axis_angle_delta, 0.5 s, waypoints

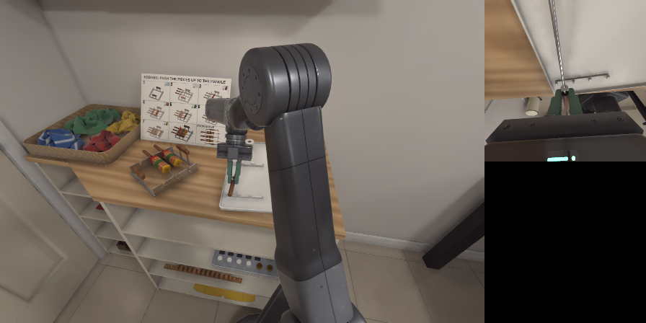R 265 400 185, -41 -25 -88, 52 -86 1, 13. Base. Head 40 39. Camera -104 57 673, 60 49 -63, 64 -77 0

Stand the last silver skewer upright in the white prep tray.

position: 3.8 1.3 2.2; rotation: 0.04 -0.26 -0.97 40.9; gripper: 0.0
base: 0.0 0.0 0.0
head: -0.1 0.0
